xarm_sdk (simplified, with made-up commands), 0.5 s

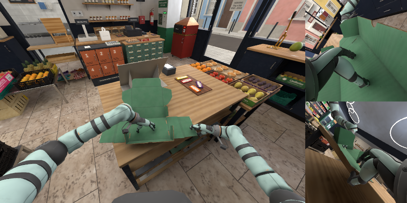R 450 -273 858, 26 62 -74, 29 68 67, 18, tips 13 18 90, 14 60 90, 5 37 61. L 462 13 874, 1 -2 -100, -12 99 -2, 81, tips 13 6 103, 18 -89 104, 4 -90 105. Base. Camera 122 -6 1417, 74 -5 -67, -6 -100 0
right.set_servo_cartesian([449.8, -272.7, 858.3, 137.9, 0.0, 157.3])
right.set_gripper_position(191)
right.move_thumb(13.3, 17.6, 89.9)
right.move_index(14.1, 60.0, 90.0)
right.move_middle(5.2, 36.6, 61.5)
left.set_servo_cartesian([462.0, 13.1, 873.6, -178.8, 0.5, -173.0])
left.set_gripper_position(850)
left.move_thumb(12.8, 5.8, 103.0)
left.move_index(17.6, -89.1, 104.1)
left.move_middle(3.8, -89.5, 105.5)
base.move(0.0, 0.0, 0.0)

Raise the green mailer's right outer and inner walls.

right.set_servo_cartesian([455.7, -240.1, 876.9, 141.1, -0.4, 157.3])
right.set_gripper_position(234)
right.move_thumb(13.2, 14.7, 90.5)
right.move_index(13.1, 63.0, 92.0)
right.move_middle(5.2, 36.6, 62.5)
left.set_servo_cartesian([462.1, 13.8, 867.9, -180.1, 0.2, -173.0])
left.set_gripper_position(848)
left.move_thumb(12.9, 4.7, 103.2)
left.move_index(17.6, -89.3, 104.0)
left.move_middle(3.3, -86.4, 107.3)
